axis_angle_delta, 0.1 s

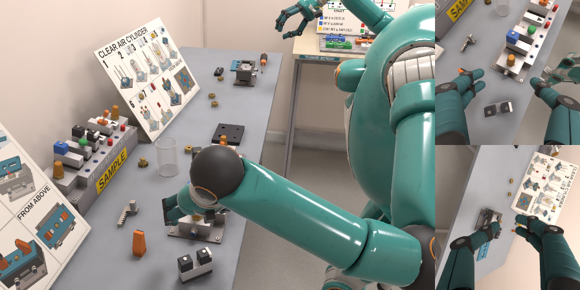R 455 -355 1074, 59 48 -65, 41 51 75, 26, tips 0 -22 145, 12 21 147, -12 21 147. L 331 506 957, 39 -44 -81, -77 -63 -3, 78, tips 0 48 145, 12 -47 147, -12 -47 147. Base. Camera 60 968 1438, 38 -76 -53, -90 -45 0

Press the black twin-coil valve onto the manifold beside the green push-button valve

right position: 0.0 0.0 0.0; rotation: -0.40 0.86 -0.31 0.1; gripper: 2.6; thumb: 0.0 0.0 0.0; index: 0.0 0.0 0.0; middle: 0.0 -0.1 0.0
left position: -1.3 2.7 -0.3; rotation: -0.06 -0.03 1.00 7.5; gripper: 7.8; thumb: 0.0 0.0 0.0; index: 0.0 0.0 0.0; middle: 0.0 0.0 0.0
